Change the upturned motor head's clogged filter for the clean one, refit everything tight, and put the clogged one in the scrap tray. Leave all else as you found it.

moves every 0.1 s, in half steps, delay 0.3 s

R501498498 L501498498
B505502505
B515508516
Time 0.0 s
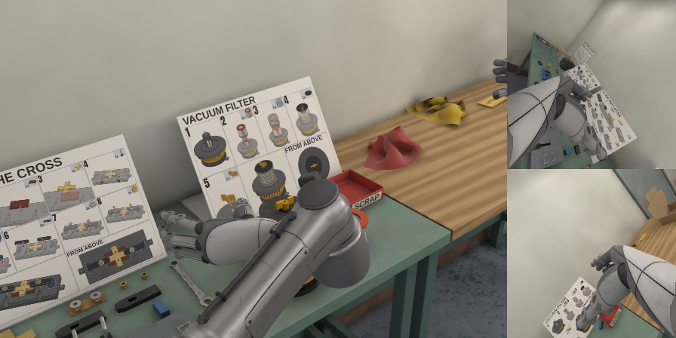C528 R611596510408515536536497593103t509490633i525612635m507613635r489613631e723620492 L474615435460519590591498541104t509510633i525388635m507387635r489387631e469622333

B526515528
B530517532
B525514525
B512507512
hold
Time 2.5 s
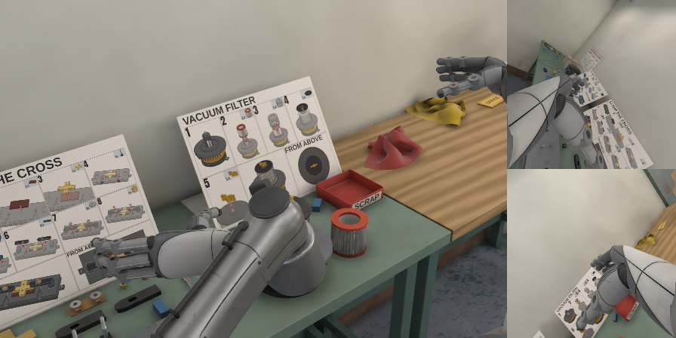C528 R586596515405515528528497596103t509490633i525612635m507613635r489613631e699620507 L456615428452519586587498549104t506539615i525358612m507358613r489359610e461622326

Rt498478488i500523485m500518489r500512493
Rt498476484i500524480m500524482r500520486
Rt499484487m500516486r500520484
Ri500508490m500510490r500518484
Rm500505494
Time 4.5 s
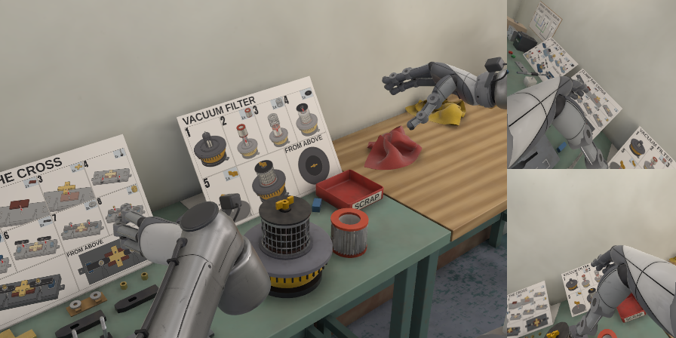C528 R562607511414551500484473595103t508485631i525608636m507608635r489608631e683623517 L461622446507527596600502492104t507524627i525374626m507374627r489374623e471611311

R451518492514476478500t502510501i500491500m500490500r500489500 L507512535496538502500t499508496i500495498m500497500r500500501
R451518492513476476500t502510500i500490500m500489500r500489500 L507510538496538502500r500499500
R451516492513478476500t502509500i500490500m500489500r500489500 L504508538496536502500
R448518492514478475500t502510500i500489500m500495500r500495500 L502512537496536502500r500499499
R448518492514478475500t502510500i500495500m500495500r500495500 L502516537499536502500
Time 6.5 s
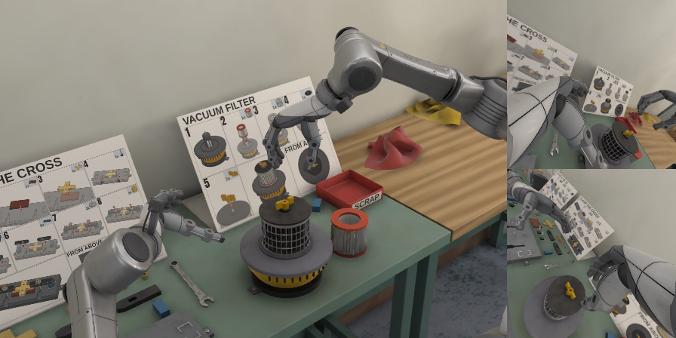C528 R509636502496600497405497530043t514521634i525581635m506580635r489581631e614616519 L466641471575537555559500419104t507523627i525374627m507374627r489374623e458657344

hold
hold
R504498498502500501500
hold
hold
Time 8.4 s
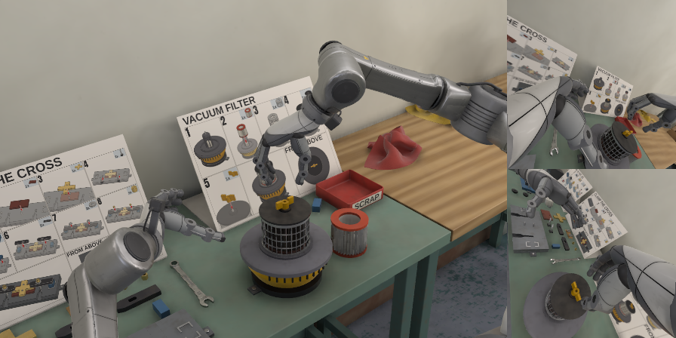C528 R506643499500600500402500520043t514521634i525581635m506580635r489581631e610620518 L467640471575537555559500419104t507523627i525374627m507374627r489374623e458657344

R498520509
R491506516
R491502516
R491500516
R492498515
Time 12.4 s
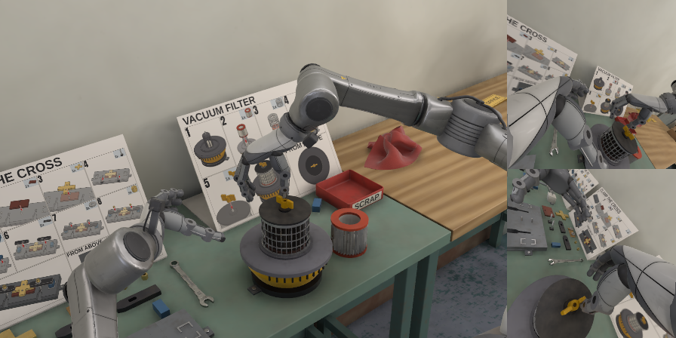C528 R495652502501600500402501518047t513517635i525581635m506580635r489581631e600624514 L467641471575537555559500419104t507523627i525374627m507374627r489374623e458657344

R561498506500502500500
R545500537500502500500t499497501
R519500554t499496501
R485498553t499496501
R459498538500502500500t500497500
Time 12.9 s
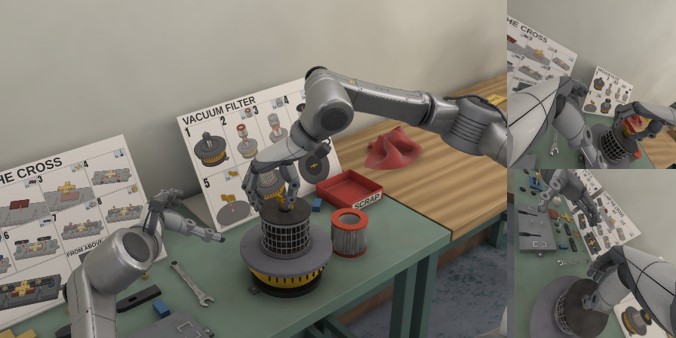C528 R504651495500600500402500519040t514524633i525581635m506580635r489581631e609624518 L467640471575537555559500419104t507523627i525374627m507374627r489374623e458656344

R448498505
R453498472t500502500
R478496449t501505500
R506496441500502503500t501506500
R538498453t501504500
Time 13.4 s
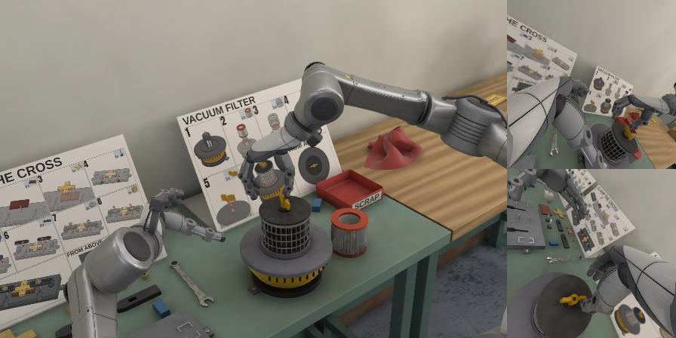C528 R496651504501600500402501520048t513516634i525581635m506580635r489581631e601623514 L467641471575537555559500419104t507523627i525374627m507374627r489374623e458656344

R558498479500502500500
R555498516
R540498540t499497500
R515498540t499496500
R500500527498502499500t499495500
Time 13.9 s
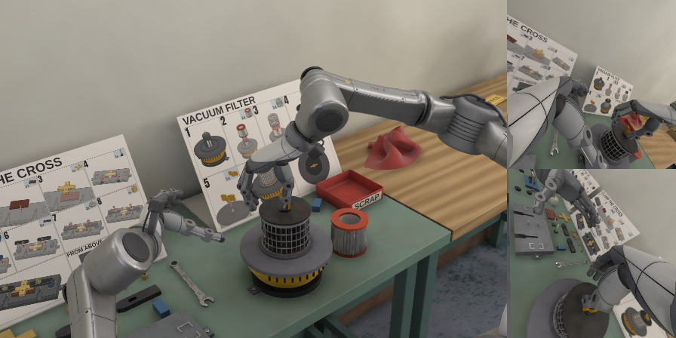C528 R502651494500600500402500521039t514525634i525581635m506580635r489581631e607622517 L467640471575537555559500419104t507523627i525374627m507374627r489374623e458656344

R505500507
R515500489t500501500i500499500m500499500r500498500
R519498485t501505500i500495500m500495500r500495500e507512504
R516498488
R509498492t501505500i500495500m500495500r500495500
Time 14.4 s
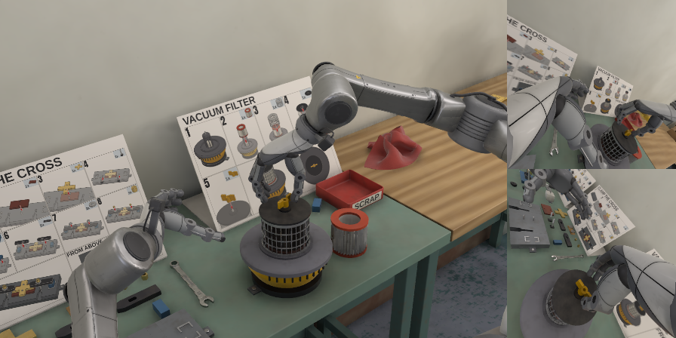C528 R505651501501600499403501522044t514520634i525581635m506580635r489581631e610623518 L466641471575537555559500419104t507523627i525374627m507374627r489374623e458656344

Rt501504500i500495500m500496500r500495500
Rt501504500i500495500m500496500r500495500
Rt501504500i500495500m500496500r500495500
Rt501504500i500495500m500496500r500495500
Rt501504500i500495500m500496500r500495500
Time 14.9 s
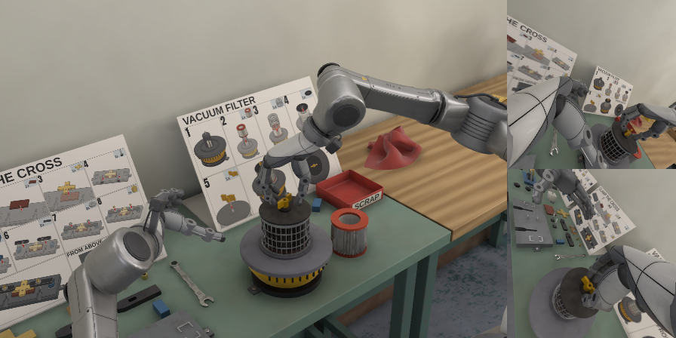C528 R507651499501600500403501522030t515527634i525573635m506573635r489573631e611624519 L467640471575537555559500419104t507523627i525374627m507374627r489374623e458656344

Rt501504500i500495500m500495500r500495500
Rt501504500i500495500m500495500r500495500
Rt501504500i500495500m500495500r500495500
Rt501504500i500495500m500495500r500495500
Rt501504500i500499500m500495500r500495500
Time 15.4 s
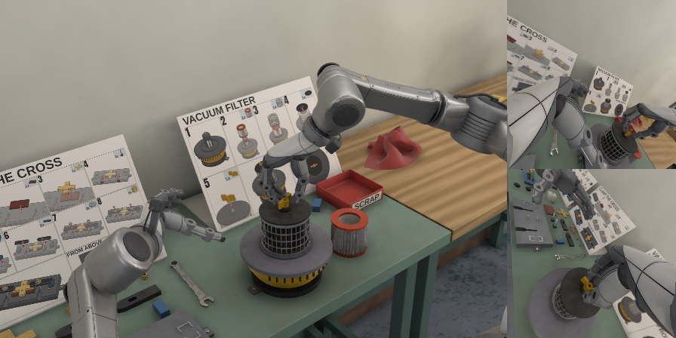C528 R507651499501600500403501522016t516533634i525565635m506566635r489565631e611624519 L467640471575537555559500419104t507523627i525374627m507374627r489374623e458656344

Rt500499500m500495500r500495500
Rt500506498i499495498m500499499
Rt501512496i499491497m500498498
Rt501515495i498489496m500497497
Rt501512496i498491497m500497498
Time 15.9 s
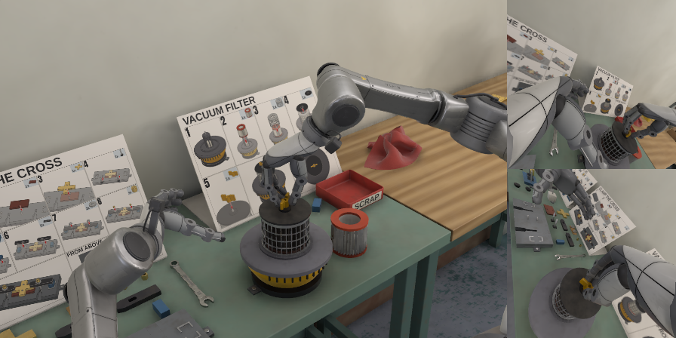C528 R507651499501600500403501522010t516536634i525563636m506561636r489557631e611624519 L467640471575537555559500419104t507523627i525374627m507374627r489374623e458656344

R503494500t501511497 L507500501
R504476501t501511497 L519510509
R511460502t501511497 L534524519
R538462514502504501500t501511497 L549538532
R566480531502508501500t501511496 L562550541
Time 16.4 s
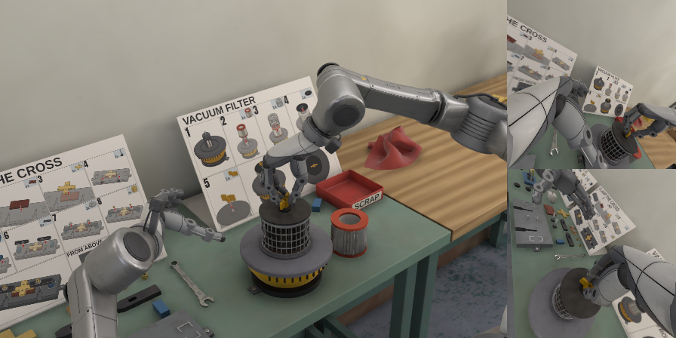C528 R507651499501600500403501522008t516538634i525562636m507561635r489556631e611623519 L467641471575537555559500419104t507523627i525374627m507374627r489374623e458656344

R585508542500512500500t501511496m500497499 L573554548
R591532545498512499500t501513496i499490497 L574554549
R591542545498512499500t501515495i499489496m500496498 L573550548
R592544543500512500500t501517494i498488495 L571544546
R591542542500512500500t501516494m499495498 L561532540
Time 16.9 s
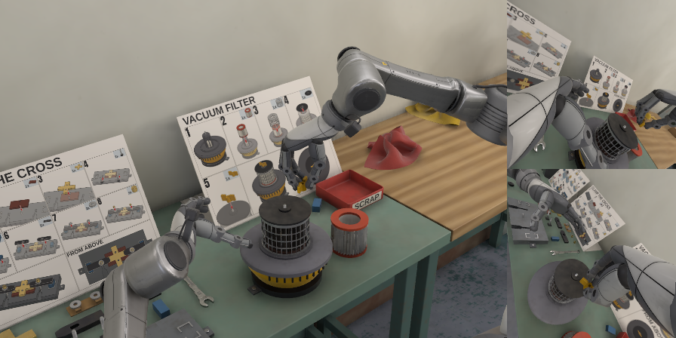C528 R521647506500600500404500529007t516538634i525562636m507561635r489556631e628622523 L482653482575537555559500419104t507523627i525374627m507374627r489374623e458662352

R592544543498512499500t501516495 L550522533
R592544543498512499500t501516495i498488496 L538516523
R589542544500512500500t500510497i498491497m500498499 L528512517
R589542544501512498500t500511497 L515504508
R589542544500510497500t500511497
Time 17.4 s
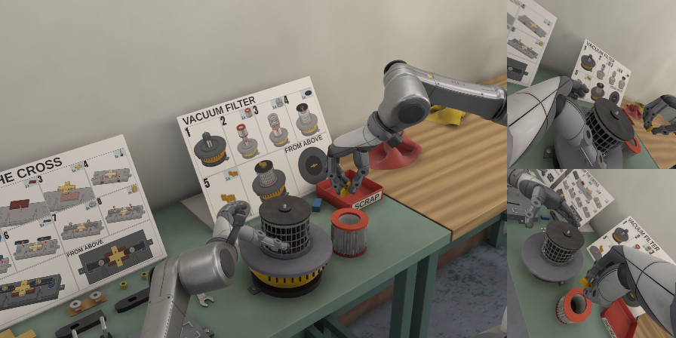C528 R546659518500600500408500540007t517538634i525562635m506561635r489556631e655629525 L498663493575537555559500419104t507523627i525374627m507374627r489374623e459664362

R591542542498510499500t500511497
R589542544500512500500t500511496 L501498498
R589544544500512500500t500511496
R588546542498512499500t500511496
R578554536498512499500t500511497
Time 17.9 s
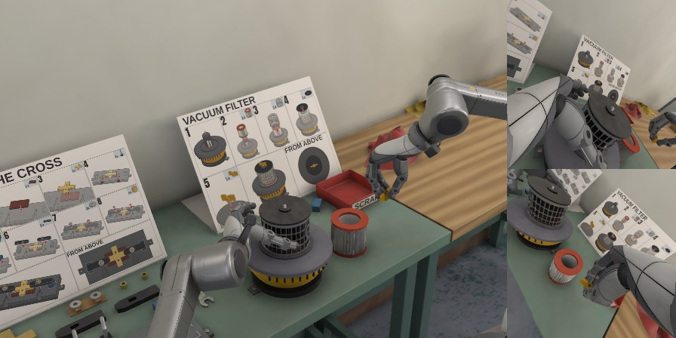C528 R570671530500600500413500549007t516538634i525562636m506561635r489556631e681631518 L501665494575537555559500419104t507523627i525374627m507374627r489374623e459664364

R563564528501510498500t500511497
R537566516t500513496i499490496m500497499
R513562506t499511497i499491497
R502548501t499511497
R500532497t499508498i498493498m500498500
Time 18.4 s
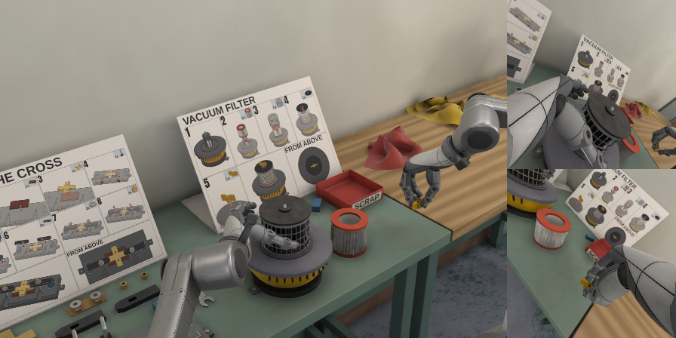C528 R590686540500600500418500557007t516538634i525562636m506561635r489556631e696633511 L501665495575537555559500419104t507523627i525374627m507374627r489374623e459664364

R500514494t500503499i499498499m500499500
R501504496t500500499i500500499m500500499
Rt500499500i500501500m500501500r500501500
Ri500501500m500502500r500502500
Rt500499500i500501500r500502500
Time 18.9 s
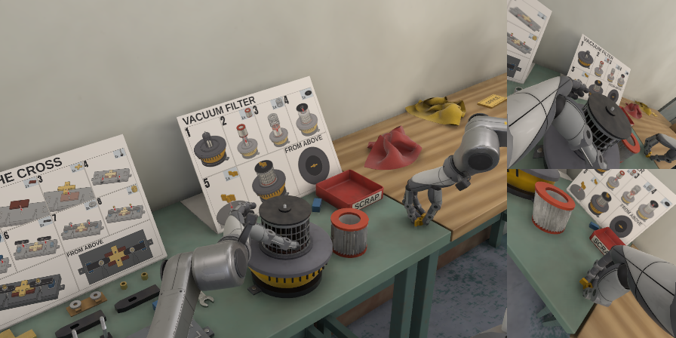C528 R591696540500600500418500557008t516537634i525562636m506561635r489556631e696636511 L501665495575537555559500419104t507523627i525374627m507374627r489374623e459664364

Rt500498500i500503500m500503500r500504500
Rt499494500i500508500m500507500r500508500
Rt499495500i500507500m500507500r500510500
Rt500497500i500504500r500510500
hold
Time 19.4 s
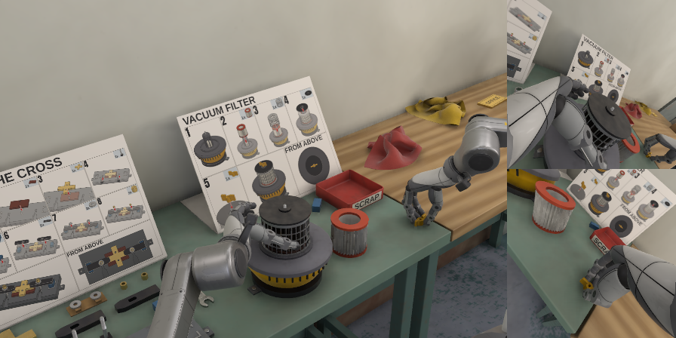C528 R591696541500600500418500557017t516533634i525567636m506566635r489562631e696636511 L501665495575537555559500419104t507523627i525374627m507374627r489374623e459664364

hold
hold
hold
hold
hold
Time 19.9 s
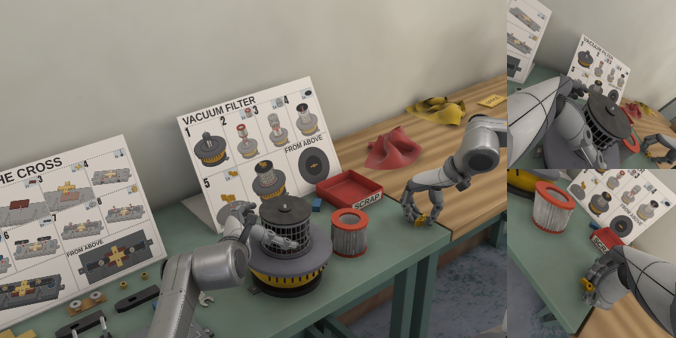C528 R591696541500600500418500557024t515530634i525571636m506570635r489571631e696636511 L501665495575537555559500419104t507523627i525374627m507374627r489374623e459664364

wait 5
R498498499
R497498497 L498498496
hold
hold
hold
L515502508
R500498497 L527504515t500499500i500502501m500502501r500502501
L528506517t501495502i500506504m500505504r500506504
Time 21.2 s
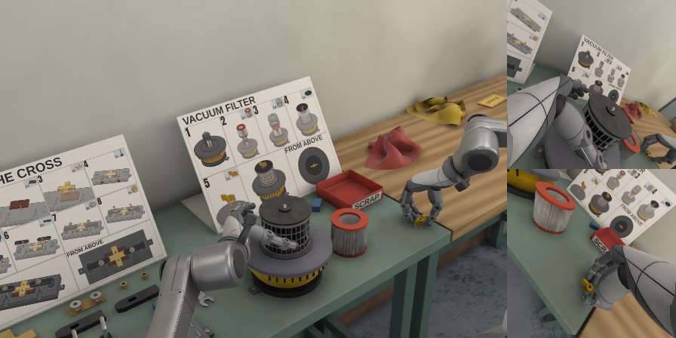C528 R590696540500600500418500557024t515530634i525571636m506570635r489571631e696636511 L500665495575537555559500419104t507523627i525374627m507374627r489374623e459664363

L522504514t501492504i500509506m500509506r500509506
L515502508t501490505i500510506m500510506r500510506
L506500500499500502500i500511505m500511504r500511504
Lt500498501i500511503m500511502r500511502
Lt500501499i500511501m500511500r500511501
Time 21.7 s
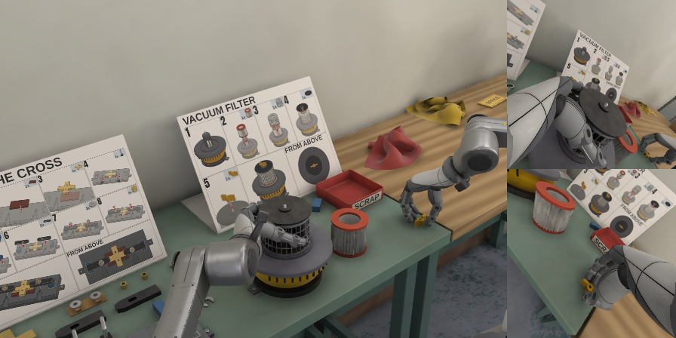C528 R590696540500600500418500557024t515530634i525571636m506570635r489571631e696636511 L506666499575537555559500419104t508516630i525383633m507383633r489382629e459664369

Lt500500501i500496499m500511500r500510500
Lt501496502m500505500r500505500
Lt501492503m500499501r499500500
Lt500495501i500506501m500501500r500501500
Lt500489502i500512502m500506500
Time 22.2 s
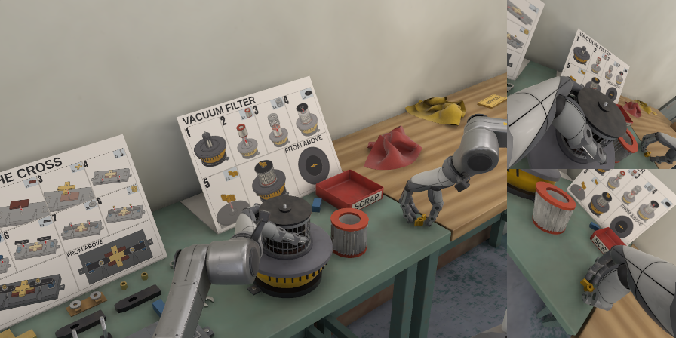C528 R590696540500600500418500557024t515530634i525571636m506570635r489571631e696636511 L506667499575538554559500419104t508514632i525387634m507396635r489397631e459664369

Lt499485503i500514503m500510500r501504501
Lt499483503m500510500r500505501
Lt499480504i499511501m500513500
R501494498 L501494498t500479504
R501476498 L501480498t499479504
R498456496t500499500i500501500m500502500r500501500 L501460496t499478504i500509501
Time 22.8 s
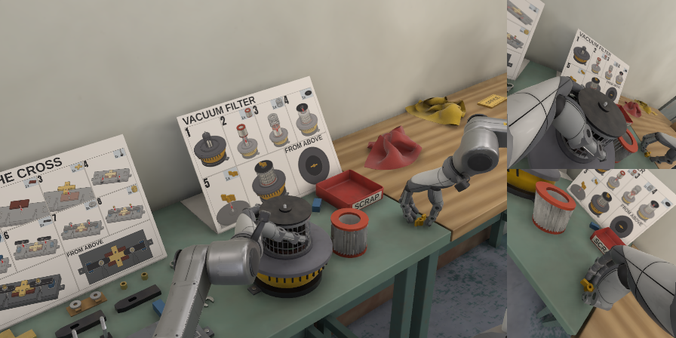C528 R590696540500600500418500557024t515530634i525571636m506570635r489571631e696636511 L506667498575538554559500419098t509510633i525395636m507396635r489397632e459664369

R489432491502498501500t499495500i500505500m500506500r500505500 L501438496t499478504
R476420485503496500500t499492500i500508500m500509500r500508500 L500424497t499478504
R453424472508492497500t498490500i500510500m500510500r500510500 L501416498t499479504
R434434461514488493500t498489500i500511500m500510500r500511500 L498416496t499479504
R422444456515486492500t498489500i500511500m500510500r500511500 L482424484t499478504
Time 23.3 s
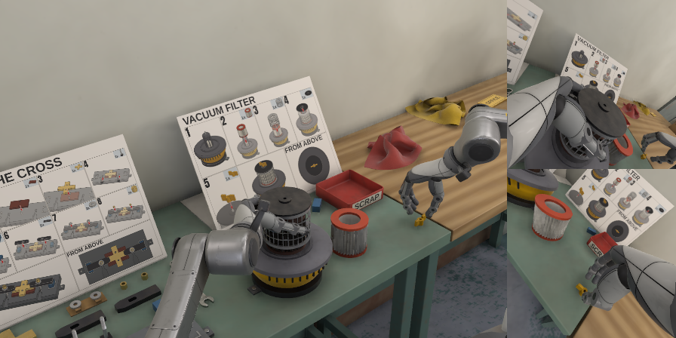C528 R589685540500600501418499557030t515527634i525574636m506574635r489575631e695632512 L506657498575538554559500419098t509510633i525396636m507396635r488398632e457657370

R419448453514486493500t498489500i499511500m500511500r500511500 L464438471t499478504r501503500
R419448450514486493500t498489500i499510500m500511500r500511500 L447464457t499478504
R420448452515486495500t498489499i500510499m500511500r500511500 L434488448t499479504
R419450453517486493500t498489499i500510499m500511500r500510500 L428498445t499479504r500504500
R419450453517486493500t498490500i500511500m500511500r500510500 L428500445t499479504
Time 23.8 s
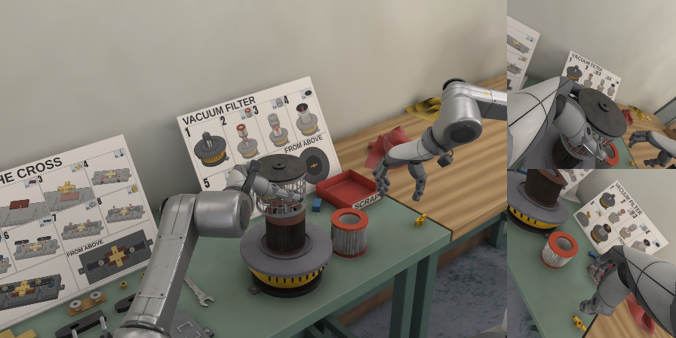C528 R570669530505599513412498547065t512510634i525592636m506591635r489592631e673629521 L501638495575538554559500419098t509510633i525396636m507396635r489397631e455649366

R422452453514486493500t498490500i500509501m500511500r500510500 L428500445t499478504
R423450454514484493500t499490499i500510499m500510499r500511499 L430502447t499478504
R423450454515484495500t499492497i500507497m500508498r500508498 L434500451t498479504
R420452454515486495500 L442500454t498479504
R420456454515486495500r500502499 L455500463t498479504
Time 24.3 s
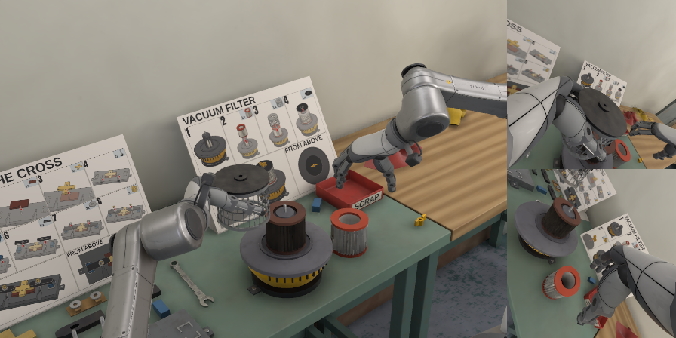C528 R548656518509596527406499535100t509493634i525609636m506610635r489610632e645622525 L481638480575538554559500419098t509510633i525396636m507396635r489398631e456653351

R419462453515486495500 L467500474t498478504
R419478453511490496500 L483498486t498478504m500512500
R417494452507492498500 Lt498479504
R426508460 Lt498479504
R440518466 L504498501t498479504
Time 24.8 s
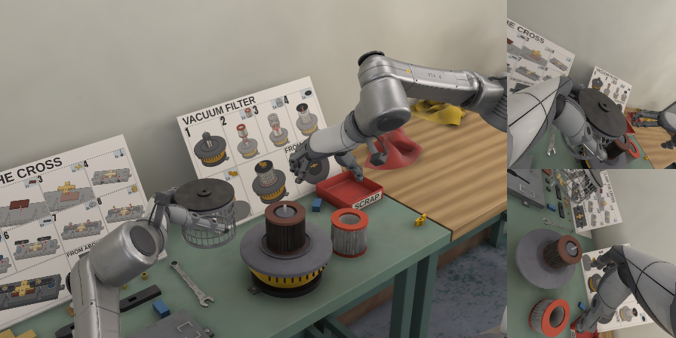C528 R525645506510591541402501522103t508487631i524611635m506616633r489616630e618612519 L467638470575538554559500419098t509511633i525396636m507396635r489398631e458656344

R456518475e450518481 Lt498479504
R470514482 Lt498479504e499498502
R487506491 Lt498479504
R500500497 Lt498479504
Lt498479504
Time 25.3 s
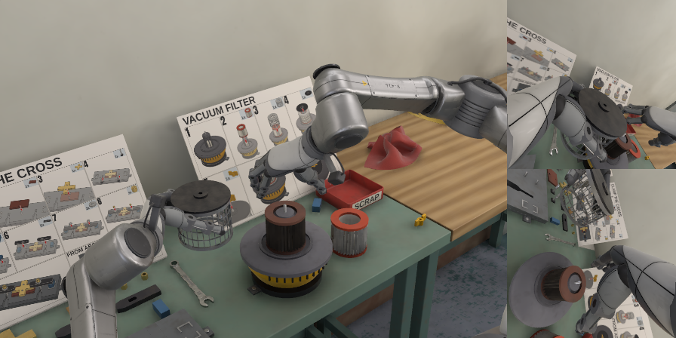C528 R507648497510590543402502520103t508487631i524611635m506616633r489616630e601613513 L467639470575538554559500419099t509511633i525396636m507396636r489398631e458656344

Lt498479504
Lt498479504
Lt498479504i499509501r501505501
Lt498479504
Lt498479504r501504500
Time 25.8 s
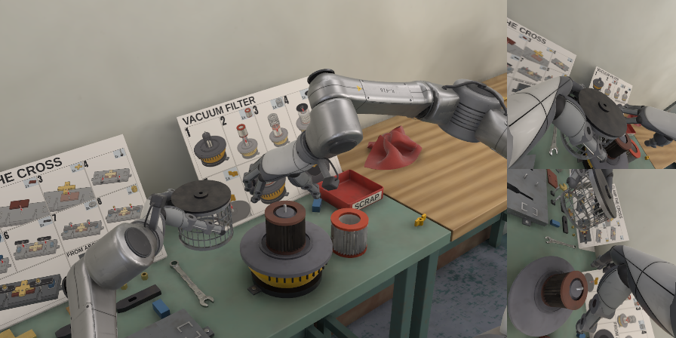C528 R506649496509590543402501519103t508487631i524611635m506616633r489616630e601614513 L467639470575538554559500419099t509511633i525396636m507396636r489398631e458655344

Lt498479504r500503500
Lt498479504
L506496500t498479504r500504500
R504498501 Lt497479503
L504496501t497479503
R506498500 Lt497480503r501505501
Lt497481503
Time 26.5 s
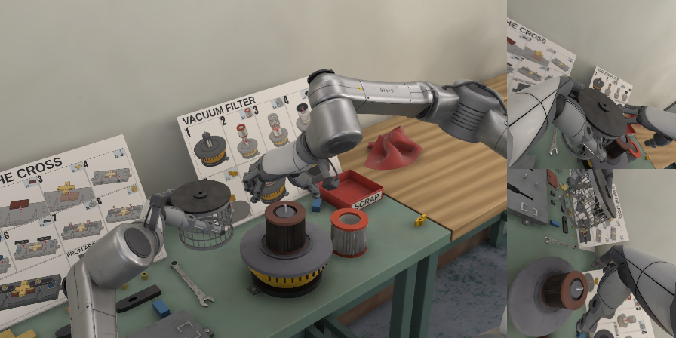C528 R506649496509590543402501519103t508487631i524611635m506616633r489616630e601614513 L467639470575538554559500419098t509511633i525396636m507396636r489398631e458655344

Lt497481503
R503508500502500501500 Lt497480503i500509501r500503500
R503528500 Lt497480503
R504546498500500503500t500502502i500498500m500497502r500497502 Lt497480503
R504556498t501506503i500495500m500494502r500494502 Lt497480503r500504500
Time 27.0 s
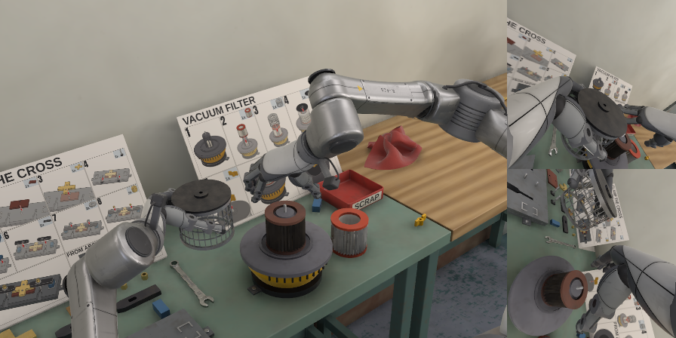C528 R507649497509590543402501519103t508487631i524611635m506616633r489616630e602614513 L467639471575538554559500419097t509510633i525397636m507396636r489398632e458655344

R504554498t501509502i500493499m500491501r500491501 Lt497480503
R503542500t502511501i501496498m500490500r500490500 Lt497480503
R504526498t501509500i501497498m500489500r500489500 Lt497480503
Rt501508500i500496499m500489500r500489500 Lt497480503
Rt501508500i500492500m500489500r500489500 L504496498t496480503
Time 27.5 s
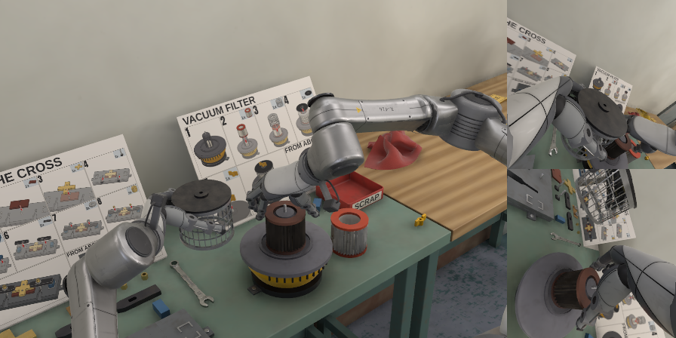C528 R507662497508590544402499519094t509494634i524602637m506608635r489608631e602621515 L467639471575538554559500419097t509510633i525397636m507397636r489398631e458655344

R503498500t502510500i500490500m500501500r500495500 Lt496480503
Rt500504500i500498500m500499500r500497500 Lt496480503
Rt500512501i499495501m500497500r500499500 Lt496480503
Rt501519501i499491501m500494500r500498500 Lt496480503
Rt501521500i499489500m500494500r500497500 Lt496480503
